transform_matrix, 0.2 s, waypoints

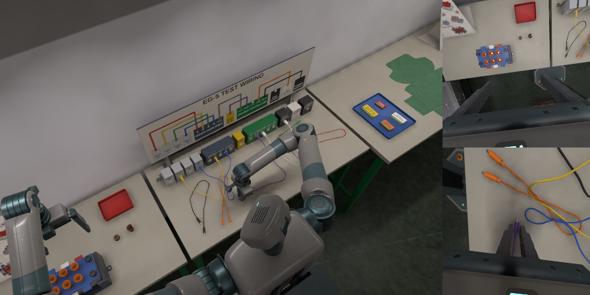R 448 -159 22, 0 0 -100, 100 -3 0, 19. L 428 552 542, 0 0 -100, 0 -100 0, 128. Base. Camera -138 263 1513, 50 -28 -82, -53 -85 -4
right matrix: 0.032 0.999 0.000 0.448 0.999 -0.032 -0.004 -0.159 -0.004 0.000 -1.000 0.022; gripper: 0.019
left matrix: 1.000 0.001 -0.002 0.428 0.001 -1.000 -0.002 0.552 -0.002 0.002 -1.000 0.542; gripper: 0.128
base: 0.000 0.000 0.000

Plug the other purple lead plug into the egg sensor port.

right matrix: 0.031 1.000 0.004 0.449 1.000 -0.031 -0.001 -0.159 -0.001 0.004 -1.000 0.014
left matrix: 1.000 0.001 -0.002 0.428 0.001 -1.000 -0.002 0.551 -0.002 0.002 -1.000 0.542
